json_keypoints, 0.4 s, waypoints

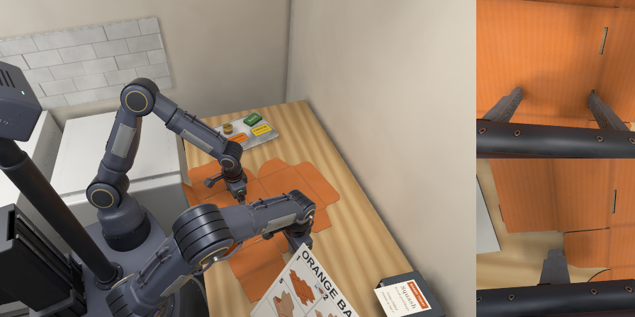R 513 -205 35, 0 0 -100, 1 100 0, 0. L 445 67 15, 0 0 -100, 1 100 0, 100. Base. Camera 209 -587 933, 26 65 -72, 90 -43 -6
{"right": {"points": [513.0, -205.6, 155.5, 512.8, -215.2, 35.4, 513.0, -195.2, 35.5]}, "left": {"points": [444.9, 66.9, 134.8, 446.2, 126.7, 14.8, 444.6, 7.1, 14.8]}, "base": [0.0, 0.0, 0.000]}

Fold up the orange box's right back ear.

{"right": {"points": [516.1, -195.2, 132.9, 516.0, -205.9, 12.9, 516.1, -185.6, 12.8]}, "left": {"points": [444.1, 67.7, 121.1, 445.3, 127.8, 1.2, 442.0, 7.8, 1.0]}, "base": [-0.1, -0.1, 0.000]}
